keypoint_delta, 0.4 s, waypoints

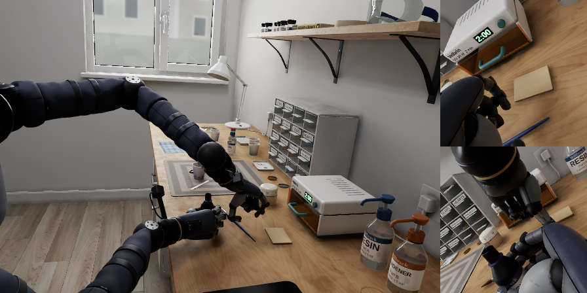R -4 442 873, 15 22 96, 98 -15 -12, 33, tips 15 21 125, 21 70 126, 5 69 126, -12 66 122, -28 64 110. L 108 447 837, 5 100 2, -89 6 -45, 26, tips 16 -18 106, 16 -75 107, 6 -43 74, -10 -40 66, -22 -39 60. Camera 495, 2 28 96, 100 -7 0

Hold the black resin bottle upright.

R498497500514498498484502502t497520495i499488497m500494498r500499500 L498502508506499503494500497t501497500i501504500m500500499r500500499l500500499
